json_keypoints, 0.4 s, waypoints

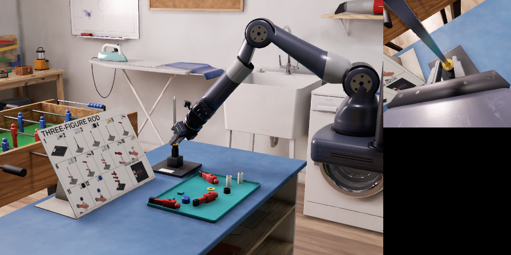R 718 119 860, 69 -18 -70, -24 -97 1, 28. Base. Camera -308 1640 1407, 51 -82 -26, -85 -53 0
{"arm": {"points": [635.1, 140.1, 943.6, 724.2, 142.1, 859.7, 712.5, 95.3, 860.0]}, "base": [0.0, 0.0, 0.000]}

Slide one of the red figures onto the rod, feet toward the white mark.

{"arm": {"points": [635.1, 140.2, 943.4, 725.9, 148.8, 859.5, 710.9, 88.8, 859.9]}, "base": [-0.1, 0.0, 0.000]}
